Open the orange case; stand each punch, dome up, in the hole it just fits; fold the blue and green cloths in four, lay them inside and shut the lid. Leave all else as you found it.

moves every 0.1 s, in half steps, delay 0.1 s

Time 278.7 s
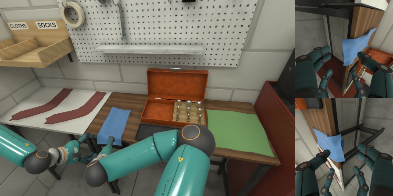C538 R452647347491560579486578439073t500454645i512544647m488544646e526584305 L429647351540559570514421559073t500546645i512456647m488456647e342576328

R496512510520496497500 L506512508526500493500
R498510508518496499500 L504510506522500495500
R494510504514496499500e477488511 L502508504518500495500
R496510504512496499500e433414515 L502506506516500495500
R496508504510498500500e376360512 L502506506516500497500
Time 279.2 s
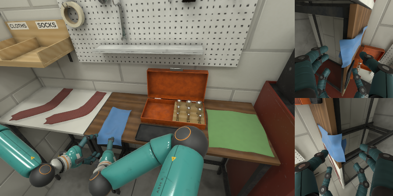C538 R451650349489549587489586450077t500452645i512546646m488546646e524588307 L430649353543544579510411544078t500548645i512454647m488453647e346584331

R506500506506500498500e370370496 L502508506518500497500
R512498505e425430490 L502508506518500495500
Re480480495 L502504504
R502502502498502500500
hold
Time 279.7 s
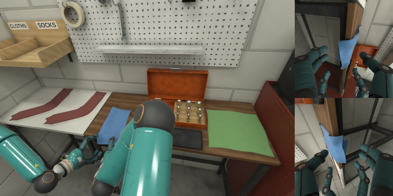C538 R452650350488545589490588454077t500452645i512546646m488546646e502564308 L431650354544533584507406533078t500548645i512454647m488453647e348591333

hold
hold
R502502500500502498500 L500500500502500500500
R500504502506506496500e497522512 L500502504504504498500
R496506508510510494500e491542518 L500506506506508496500
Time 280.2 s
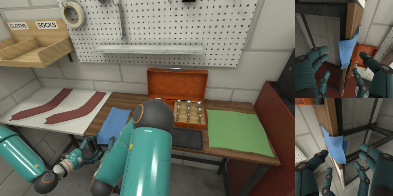C538 R452650350491544590491589456077t500452645i512546646m488546646e501566309 L431651355545531584507405532078t500548645i512454647m488453647e348592333

R494508510510514492500e487550521 L500506508508508496500
R494508510510514492500e487550521 L500506508508508496500e492506498
R496508510512514491500e479542519 L500504508508510496500
R499510514512512491500e467528514 L502504510508508496500
R501508526506508496500 L503506524504504498500
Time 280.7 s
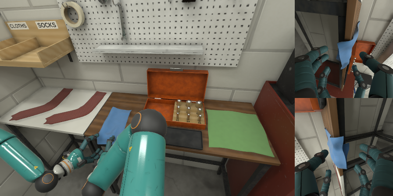C538 R451653354506535594493594466077t500452645i512546646m488546646e496577314 L431652357553523582505403524078t500548645i512454647m488453647e345594332

R506502538 L506502538
R507500528 L505498528
R502500510 L502500510
hold
hold
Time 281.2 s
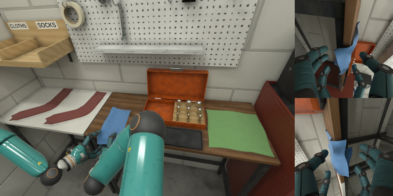C538 R452653359507534594492594466077t500452645i512546646m488546646e497577314 L432652362553523582505403524078t500548645i512453647m488453647e344594332

R503498522 L503498512
R508494542 L503494524
R508490534e510490496 L503488522
R503486516t500501500i500499500m500499500e504486496 L503484512t500499500
R498482502t500505500i500496500m500496500e500482494 L500482500t500495500i500503500m500503500
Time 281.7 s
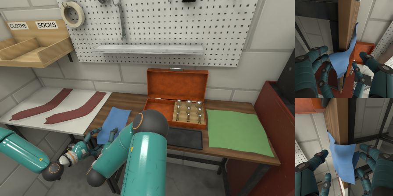C538 R453650365507534594493594466077t500452645i512546646m488546646e499575313 L433650366553523582505403524078t500548645i512453647m488453647e344591332

R498482494t500504500 L498484492t500496500
R499482486t500505500m500496500 L497486488t500496500e498486498
R497480482502500500500t500510500i500492500m500492500 L499486486t500490500i500508500m500508500
R497484478t500502500i500498500m500498500 L499488484t500499500i500501500m500501500
R497486478t500507500i500493500m500493500 L497490486t500494500i500506500m500505500
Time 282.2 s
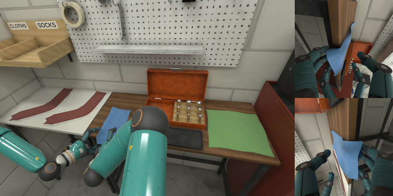C538 R453646362507534594493594467062t500461645i512540647m488540646e499572312 L433647363553523582505403524064t500540645i512459647m488459647e343589331

R497484484t500501500i500498500m500498500 L498486490t500499500i500503500m500503500
R498484490t500505500i500496500m500496500 L498486494t500495500
R498482494t500501500i500497500 L500486496t500489498i500508499m500508499
R500484498t500505500i500496500m500496500 L500486498t500499500i500501500m500501500
Rt500500501i500498500m500499500 L500490500t500492499i500507499m500507499
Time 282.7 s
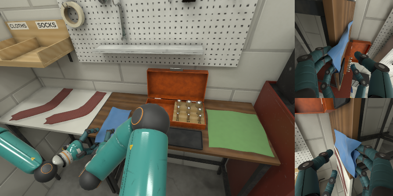C538 R452641359507534594493594467054t500464645i512536647m488536646e499569311 L432643361553523582505403524051t500532645i512465646m488464646e342587330

Rt500499500 Lt500504501i500500501m500501500
Rt500498500
hold
hold
R498502500t500503500i500497500m500497500 L500502500t500499500i500501499
Rt500504500 L500504500t500495499i500504499m500503500
